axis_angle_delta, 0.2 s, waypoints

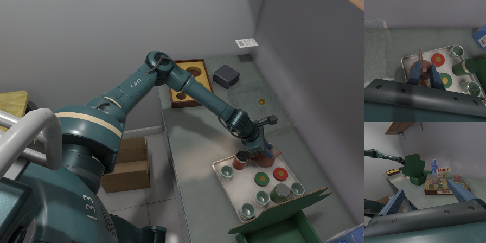R 419 -377 866, 42 90 -7, 91 -42 8, 110. L 573 413 741, 69 -4 -72, -6 -100 0, 23. Base. Camera 270 -51 1479, -2 61 -79, 100 7 2

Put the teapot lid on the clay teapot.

right position: 0.0 0.0 0.0
left position: 0.0 0.0 0.1; rotation: 0.87 -0.13 -0.48 0.1; gripper: 2.5
base: 0.0 0.0 0.0
